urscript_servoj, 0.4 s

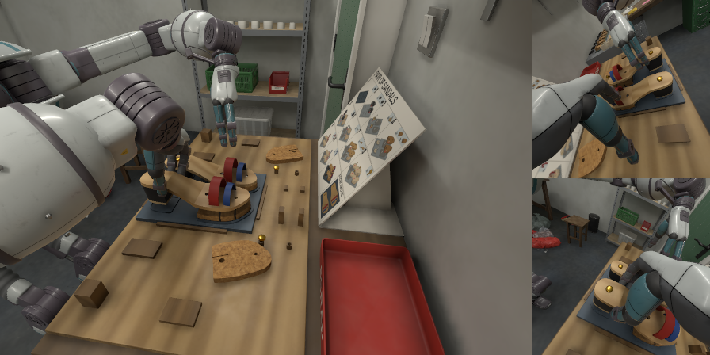R joints 129 38 -83 103 123 -69 -29, 637 20 108, -20 1 -98, -9 100 3, 51, tips 21 21 153, 29 93 154, 6 93 154. L joints 145 65 -99 106 118 -62 -30, 700 246 126, 0 -1 -100, -37 93 -1, 119, tips 21 14 152, 29 -126 155, 5 -128 154. Torso joints 281. Base. Camera 949 -414 463, -15 79 -59, 98 19 0
servoj([2.2529, 0.6641, -1.4503, 1.7947, 2.1442, -1.2095, -0.5119]) # right
rq_move(145) # right
set_thumb([0.021, 0.021, 0.153]) # right
set_index([0.029, 0.093, 0.154]) # right
set_middle([0.006, 0.093, 0.154]) # right
servoj([2.5245, 1.1286, -1.7236, 1.8581, 2.0577, -1.0868, -0.5259]) # left
rq_move(0) # left
set_thumb([0.021, 0.014, 0.152]) # left
set_index([0.029, -0.126, 0.155]) # left
set_middle([0.005, -0.128, 0.154]) # left
set_torso([0.281])
set_base([0.000, 0.000, 0.0000])

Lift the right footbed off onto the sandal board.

servoj([2.2986, 0.8309, -1.4828, 1.8997, 2.0927, -1.1190, -0.2992]) # right
rq_move(177) # right
set_thumb([0.026, 0.070, 0.137]) # right
set_index([0.029, 0.060, 0.144]) # right
set_middle([0.006, 0.075, 0.149]) # right
servoj([2.4964, 1.0666, -1.7000, 1.8610, 2.1648, -1.1311, -0.6011]) # left
rq_move(56) # left
set_thumb([0.022, -0.002, 0.153]) # left
set_index([0.030, -0.117, 0.155]) # left
set_middle([0.005, -0.113, 0.154]) # left
set_torso([0.283])
